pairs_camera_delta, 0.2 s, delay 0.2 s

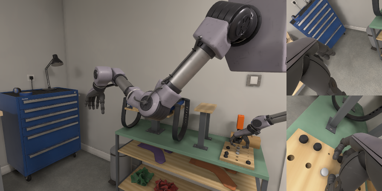R 628 340 1025, 1 99 17, -74 -10 66, 19, tips 16 23 109, 23 70 110, 5 43 74, -11 40 66, -27 38 59. L -244 76 857, -2 99 17, 58 15 -80, 96, tips 15 12 123, 26 -105 124, 5 -106 125, -16 -106 122, -40 -102 103. Base. Camera 1263, 2 -99 -17

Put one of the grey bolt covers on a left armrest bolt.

R: position x=+1 y=+30 z=-1 rotation rx=+0.1 ry=+0.1 rz=+1.5 thumb thumb_x=+0 thumb_y=+0 thumb_z=+0 index index_x=+0 index_y=+0 index_z=+0 middle middle_x=+0 middle_y=+0 middle_z=+0 ring ring_x=+0 ring_y=+0 ring_z=+0 little little_x=+0 little_y=+0 little_z=-1 | L: position x=+0 y=+0 z=+0 thumb thumb_x=+0 thumb_y=+0 thumb_z=+0 | base forward=+0 left=+0 turn_left=+0.0
